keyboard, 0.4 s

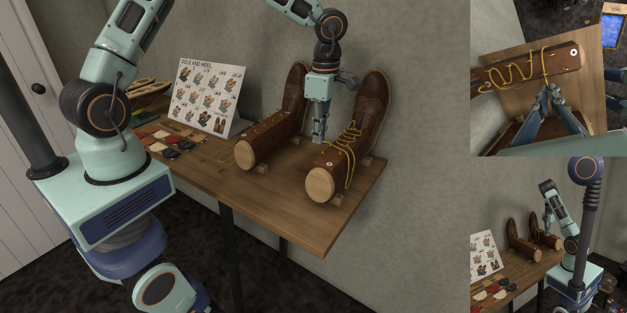R 206 367 649, 1 100 1, -65 2 -76, 6. Base. Camera 534, -4 54 84, 100 8 0

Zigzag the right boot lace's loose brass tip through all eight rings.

> a58 r52 w33 i1 q30 j4 x6
